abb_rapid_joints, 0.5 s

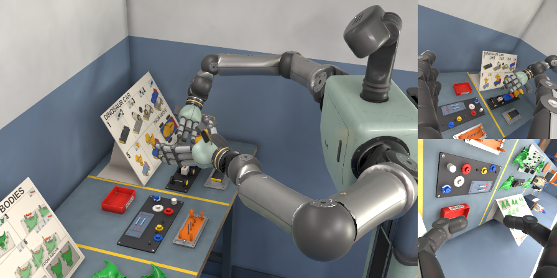R joints 26 78 -24 95 -63 29 13, 528 -380 206, 32 68 -66, -18 73 66, 44, tips 0 -35 133, 23 100 132, 0 27 130, -23 100 132. L joints 115 51 -124 137 15 -26 -157, 515 -36 445, 57 -82 -7, -76 -56 33, 126, tips 0 76 145, 23 -74 147, 0 -74 147, -23 -74 147. Torso joints 765. Camera 527 1134 1118, -5 -86 -50, -100 5 2
T_ROB_R: MoveAbsJ [25.7,78.4,-24.0,95.3,-62.9,28.8,12.8], vmax, fine, tool0;
T_ROB_R: g_MoveTo 43.7;
T_ROB_R: Set_thumb [0.0,-34.5,133.0];
T_ROB_R: Set_index [23.0,100.1,131.5];
T_ROB_R: Set_middle [0.0,26.9,130.1];
T_ROB_R: Set_ring [-23.0,99.8,131.7];
T_ROB_L: MoveAbsJ [115.3,50.7,-123.6,136.6,15.5,-26.2,-157.4], vmax, fine, tool0;
T_ROB_L: g_MoveTo 126.1;
T_ROB_L: Set_thumb [0.0,75.7,144.9];
T_ROB_L: Set_index [23.0,-74.1,146.5];
T_ROB_L: Set_middle [0.0,-74.1,146.5];
T_ROB_L: Set_ring [-23.0,-74.1,146.5];
Set_torso [764.8];

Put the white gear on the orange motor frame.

T_ROB_R: MoveAbsJ [39.6,72.7,-33.7,103.8,-72.1,4.3,-18.5], vmax, fine, tool0;
T_ROB_R: g_MoveTo 30.2;
T_ROB_R: Set_thumb [0.0,-29.4,129.1];
T_ROB_R: Set_index [23.0,102.8,128.9];
T_ROB_R: Set_middle [0.0,28.4,131.1];
T_ROB_R: Set_ring [-23.0,103.4,128.4];
